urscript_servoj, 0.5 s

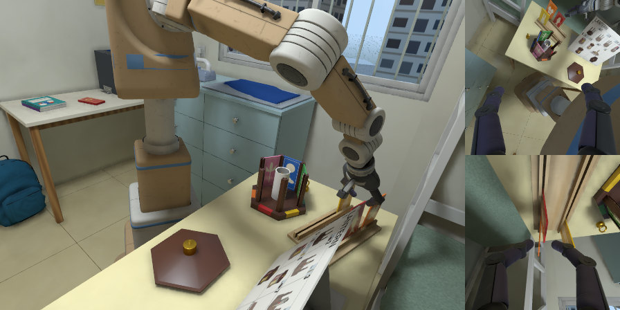R joints 72 62 -112 75 -18 3 0, 487 -464 180, 51 18 -84, -28 96 4, 29, tips 0 -23 146, 0 23 146. L joints 107 36 -57 142 -80 24 -93, 263 99 521, 14 -47 -87, -55 -77 33, 126, tips 0 75 146, 0 -74 147. Torso joints 657. Base. Camera -93 -896 597, 35 82 -45, 93 -35 7
servoj([1.2583, 1.0892, -1.9487, 1.3161, -0.3214, 0.0554, 0.0058]) # right
rq_move(196) # right
set_thumb([0.000, -0.023, 0.146]) # right
set_index([0.000, 0.023, 0.146]) # right
servoj([1.8727, 0.6342, -0.9934, 2.4737, -1.3909, 0.4172, -1.6225]) # left
rq_move(0) # left
set_thumb([0.000, 0.075, 0.146]) # left
set_index([0.000, -0.074, 0.147]) # left
set_torso([0.657])
set_base([0.000, 0.000, 0.0000])

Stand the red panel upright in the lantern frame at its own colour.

servoj([1.2005, 1.0044, -1.9409, 1.1993, -0.2824, 0.0869, 0.0134]) # right
rq_move(182) # right
set_thumb([0.000, -0.027, 0.146]) # right
set_index([0.000, 0.026, 0.146]) # right
servoj([1.8724, 0.6343, -0.9937, 2.4730, -1.3911, 0.4170, -1.6236]) # left
set_base([0.000, 0.000, 0.0003])
